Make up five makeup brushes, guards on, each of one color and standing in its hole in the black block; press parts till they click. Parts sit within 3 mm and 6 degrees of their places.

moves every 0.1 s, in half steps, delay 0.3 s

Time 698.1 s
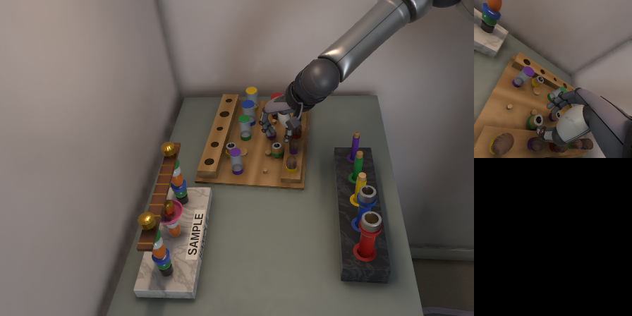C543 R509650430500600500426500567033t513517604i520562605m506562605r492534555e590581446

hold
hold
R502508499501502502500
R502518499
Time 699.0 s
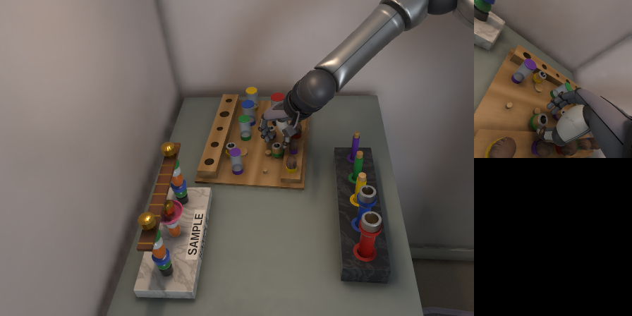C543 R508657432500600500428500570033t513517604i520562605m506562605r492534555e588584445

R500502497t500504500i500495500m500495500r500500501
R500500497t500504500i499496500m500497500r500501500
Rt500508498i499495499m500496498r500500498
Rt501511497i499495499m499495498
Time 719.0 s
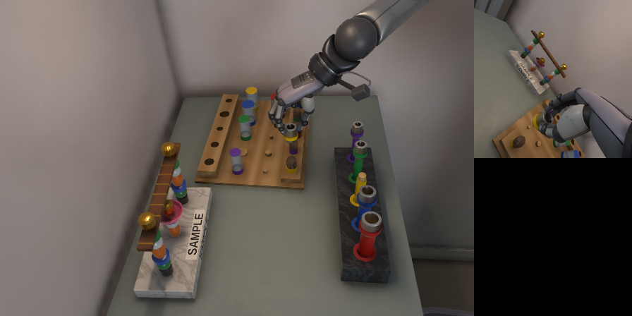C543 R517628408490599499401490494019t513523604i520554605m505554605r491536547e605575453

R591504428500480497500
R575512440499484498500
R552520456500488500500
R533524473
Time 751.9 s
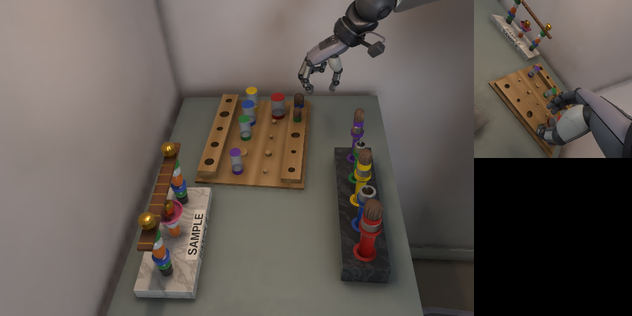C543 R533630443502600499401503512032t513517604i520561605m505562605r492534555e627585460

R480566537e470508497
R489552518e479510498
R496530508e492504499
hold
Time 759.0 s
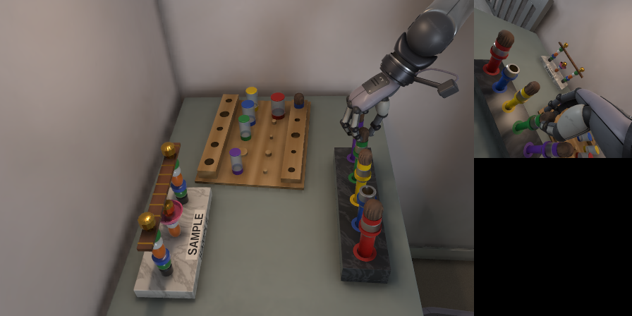C543 R548629400500600498401499484014t512525604i521551605m504552604r492536547e624580458

Rt500493500i500508500m501507500r500499503
Rr500499504
R499496498t501496500i499504500m502503500r500499505
R499482498m501501501r500499505
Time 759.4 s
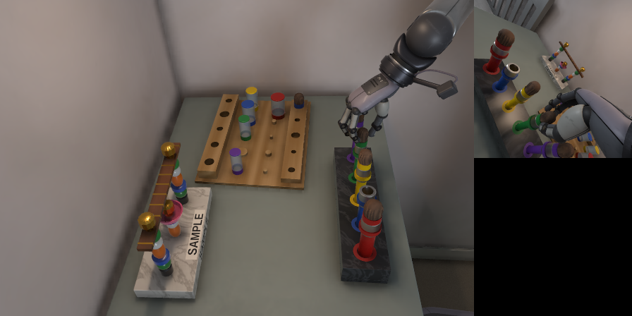C543 R547629400500600499401500484021t512523604i521555605m503556604r492536548e623579458

R498466504500502500500t501497501i499504501m501503501
R494448519500506500500i500504500
R488440541500510500500i500503500m501503500r500500501
R479450573502518499500t500499500
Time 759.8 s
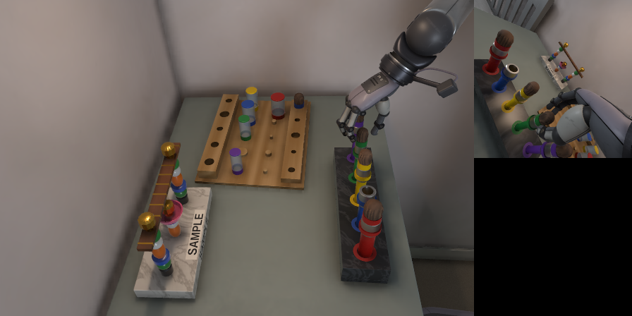C543 R547628401500600499401500484031t513517604i520561605m505561605r492534554e623579458

R471470599502524499500
R465496621500530500500
R463518632500532500500
R461536636500532500500
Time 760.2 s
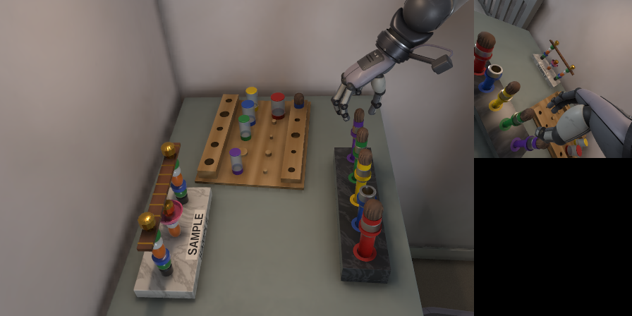C543 R545620408500600499400500490037t513515605i520564605m506564605r492534555e626579458

R463546635503532500500
R461554633503532500500
R463558632503532500500
R464562629503532500500
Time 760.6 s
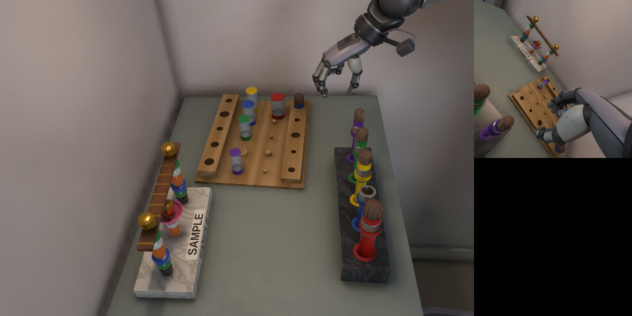C543 R539622429500600498400500508037t513514605i520564605m506565605r492534555e630584460

R465564628503532500500e476506501
R464566623503530500500
R467568617502528499500
R472568600501524502500
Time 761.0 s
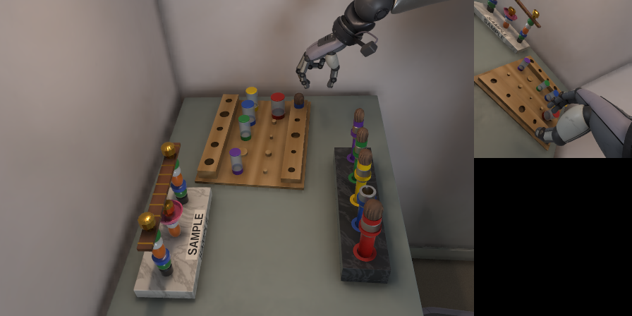C543 R533632451500600499403500525037t513514605i520564605m506565605r492534555e630586460

R477564579501520502500
R485554553501514502500
R491542532
R495526514
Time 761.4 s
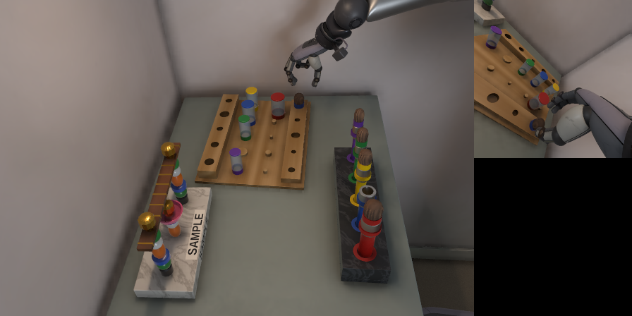C543 R528643469500600499408501540037t513514605i520564605m506565605r492534555e624586460

R498514504
hold
hold
R500498497500502500500
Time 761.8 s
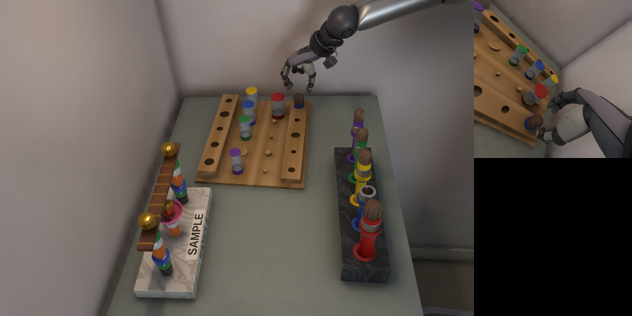C543 R526650475500600499410500544037t513514605i520564605m506565605r492534555e620586459

hold
hold
hold
R500508497
R502518496
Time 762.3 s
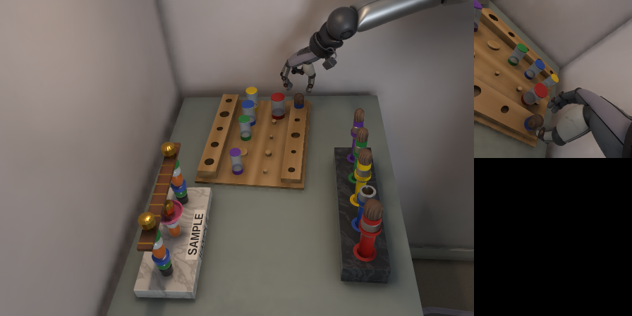C543 R526650475500600500410500545037t513514605i520564605m506565605r492534555e619586459

R503526498
R500526497
R500524497
R500524497t500505500i500496500m500496500
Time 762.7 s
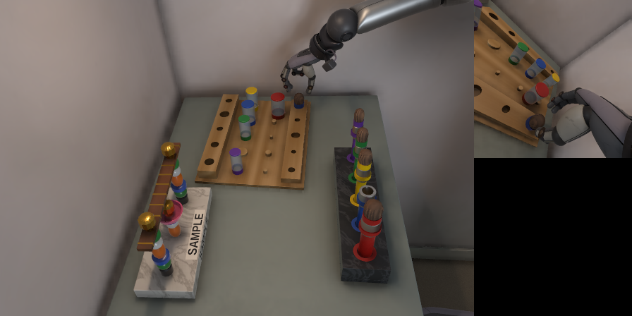C543 R526652475500600500411500545037t513514605i520564605m506565605r492534555e619586459

R502520499t500506500i500490500m500490500
R502514499i500495500m500495500
Rt500505500i500495500m500495500
Rt500505500i500497500m500497500
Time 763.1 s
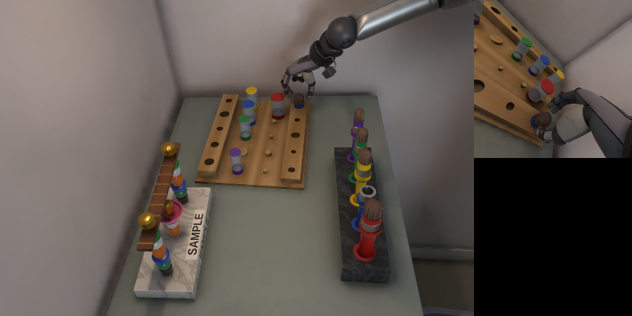C543 R526656475500600499411500545033t513517605i520562605m506562605r492534555e618587459

Rt500504499m500497499
Rt500508498i499496499m500496498r500500498
Rt501511497i499495499m499495498
R500496497r500500497
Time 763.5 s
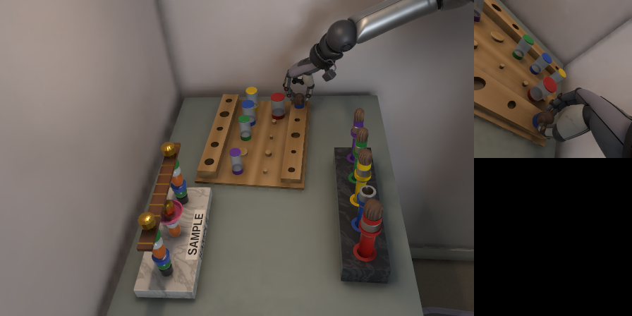C543 R526658475500600500411500545022t513521605i520556605m506556606r492534555e617587459

R499482496t501511497i499494498m500494498
R501464492503498500500r500500498
R503438478503496500500r500500498
R506418458502494499500
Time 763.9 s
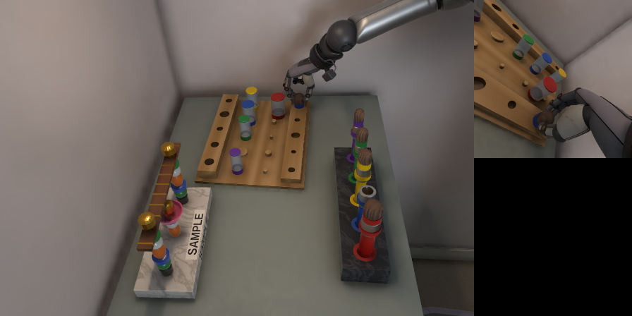C543 R526658475500600500411500545020t513523604i520556605m505556605r492534553e617587459

R512404432500490500500r500500498
R515400409500486500500
R518404393500484500500r500500498
R519410381500482500500
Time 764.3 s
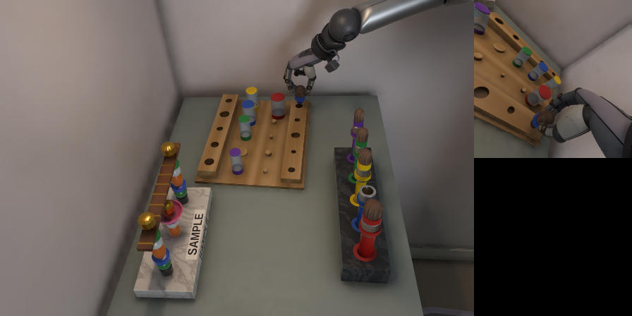C543 R527648471500600500410500543020t513522604i520555605m506555605r492534550e620586459

R522418375499482498500
R523426369499480498500r500501499
R523432366499480498500e495482496
R522436365500480500500e485476493
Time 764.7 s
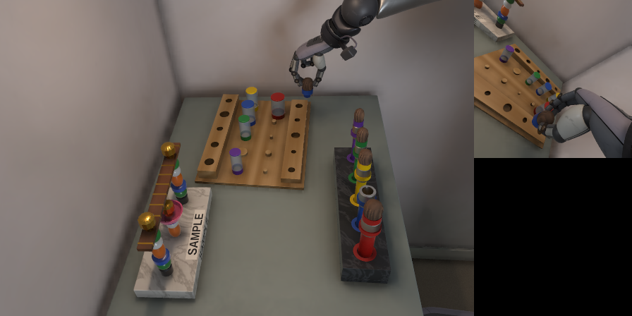C543 R529633454500600500406499535020t513522604i520555605m506555605r492534548e625584459

R522440362500480500500e477464489
R522442362500480500500r499501499
R524446361500480500500
R523450359499478498500
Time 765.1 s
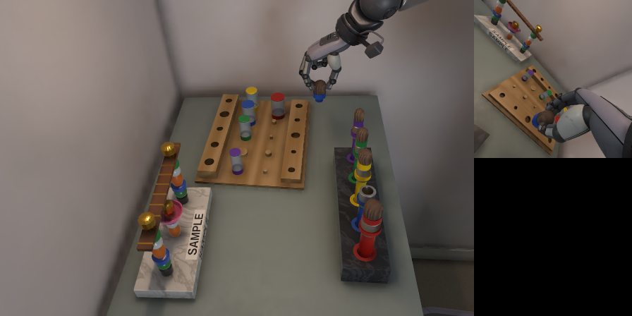C543 R533622433500600500403500524020t513522604i520555605m506555605r492535548e625581459

R524456358499478498500
R525462355499478498500
R525470355500478500500e444438454
R525484355500478500500
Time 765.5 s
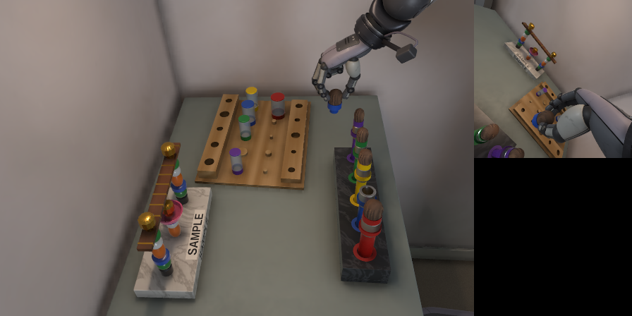C543 R537613411500600500401500513020t513522604i520555605m506555605r491536547e620572456

R524504361500480500500
R520526373499482498500
R518550400499484498500
R512564429
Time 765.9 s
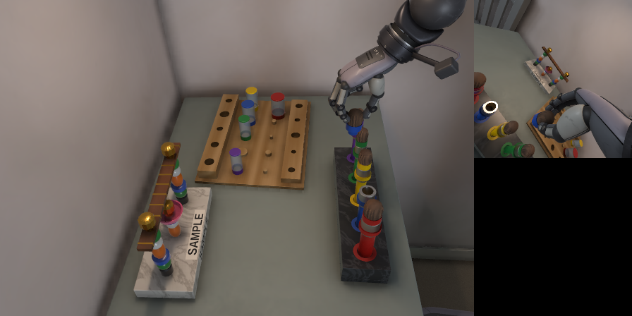C543 R540609388500600501400500501020t513522604i520555605m506555605r491536547e611561449

R507564460498494501500
R505554479498496501500e470512490
R503534490e482514499
hold
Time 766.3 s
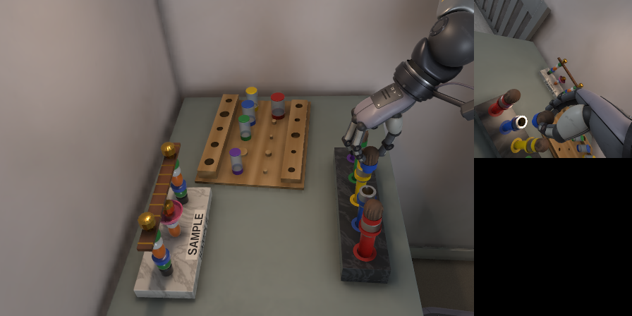C543 R543617372500600501400500493020t513522604i520555605m506555605r491536547e601555440

hold
hold
hold
R499504498499500496500t501519494i499491497m499491497r500500501
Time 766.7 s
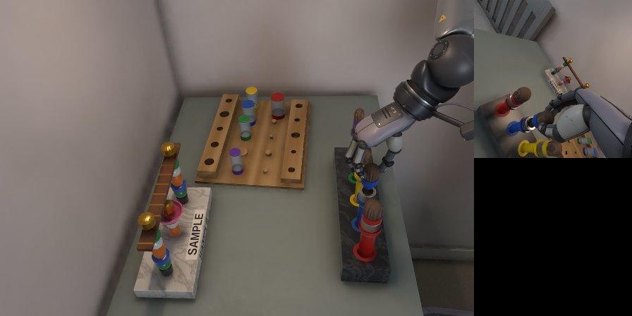C543 R543622371500600500400500492020t513522604i520555605m506555605r491536547e597557439

R499510498500500493500t502528489i498486496m499486495
R499512498500500493500t503529488i498485495m499486494
R499512498t503529488
R499510498t503526490i499487496m500487495r500500499
R499510498t503527489
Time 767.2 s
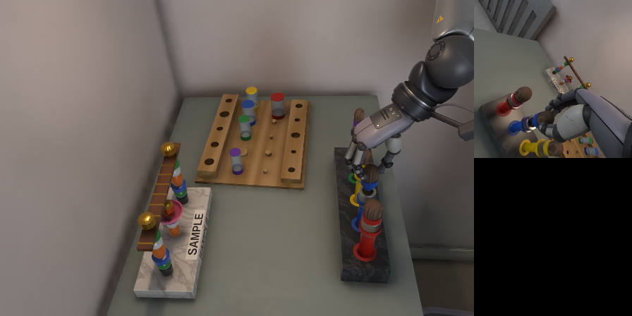C543 R543623371502600500400502492019t512523604i520554605m505555605r491536547e597557439

R500512497t503528488i498486495m500486494
R500512497t503529488i497486495
R502516499
R502518499
